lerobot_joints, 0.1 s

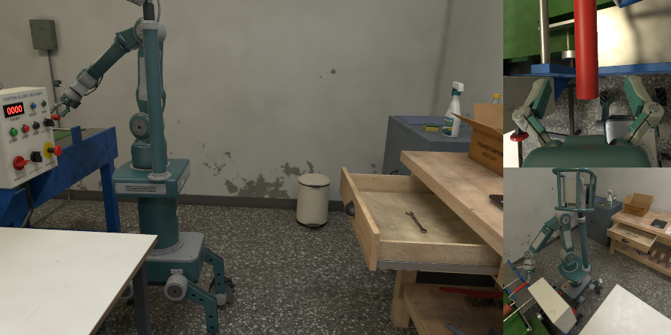R joints 15 -13 140 60 27 -54, 410 -23 321, 66 23 -72, -5 -94 -34, 70. Base. Camera -439 1513 581, 2 -95 -30, -100 -2 1
{"j1.pos": 15.2, "j2.pos": -12.6, "j3.pos": 139.7, "j4.pos": 60.4, "j5.pos": 26.9, "j6.pos": -54.1, "grip.pos": 100, "forward.pos": 0.0, "left.pos": 0.0, "turn_left.pos": 0.0}

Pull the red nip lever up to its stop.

{"j1.pos": 13.4, "j2.pos": -7.7, "j3.pos": 137.8, "j4.pos": 65.7, "j5.pos": 24.3, "j6.pos": -58.8, "grip.pos": 80, "forward.pos": 0.1, "left.pos": 0.0, "turn_left.pos": 0.0}
